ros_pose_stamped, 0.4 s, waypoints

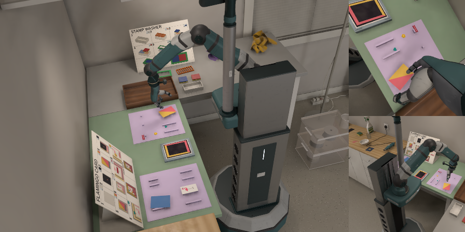R 273 438 97, 16 -64 -75, -28 70 -66, 47, tips 15 4 125, 15 89 126, 6 44 74. Base. Camera -1271 612 1360, 74 -10 -67, -21 -97 -9
pose: {position: {x: 0.2729, y: 0.4381, z: 0.0967}, orientation: {x: -0.159, y: 0.922, z: -0.351, w: 0.025}}
gripper: {position: 0.0473}
thumb: {thumb_x: 0.0150, thumb_y: 0.0042, thumb_z: 0.1246}
index: {index_x: 0.0153, index_y: 0.0893, index_z: 0.1256}
middle: {middle_x: 0.0063, middle_y: 0.0438, middle_z: 0.0741}
base: {forward: 0.0000, left: 0.0000, turn_left: 0.000}

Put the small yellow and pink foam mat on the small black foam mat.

pose: {position: {x: 0.2749, y: 0.4346, z: 0.0977}, orientation: {x: 0.107, y: 0.968, z: -0.228, w: 0.001}}
gripper: {position: 0.0477}
thumb: {thumb_x: 0.0148, thumb_y: 0.0048, thumb_z: 0.1245}
index: {index_x: 0.0153, index_y: 0.0895, index_z: 0.1256}
middle: {middle_x: 0.0063, middle_y: 0.0437, middle_z: 0.0738}
base: {forward: 0.0001, left: 0.0000, turn_left: 0.000}
